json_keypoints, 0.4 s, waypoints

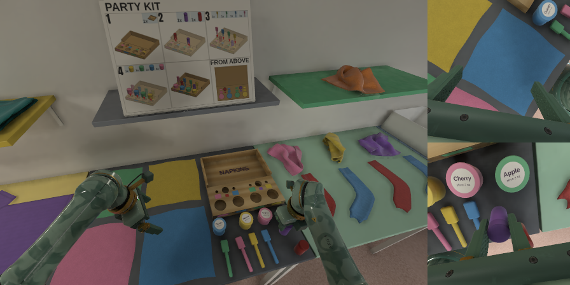R 310 -323 84, 1 -1 -100, 0 -100 1, 29. L 407 123 171, 11 -32 -94, -94 -34 1, 110. Base. Head -12 42. Camera 116 -17 709, 73 -16 -67, -21 -98 0
{"right": {"points": [308.1, -321.4, 203.9, 309.8, -297.8, 83.7, 309.8, -347.2, 84.2]}, "left": {"points": [393.2, 161.6, 284.0, 345.6, 100.8, 171.5, 467.6, 145.6, 170.7]}, "base": [0.0, 0.0, 0.000], "head": [-0.211, 0.733]}

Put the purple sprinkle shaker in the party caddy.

{"right": {"points": [345.4, -321.0, 241.4, 346.6, -302.7, 121.3, 346.6, -340.7, 121.5]}, "left": {"points": [393.3, 161.5, 283.5, 345.7, 100.8, 171.0, 467.7, 145.6, 170.2]}, "base": [-0.1, 0.0, 0.000]}
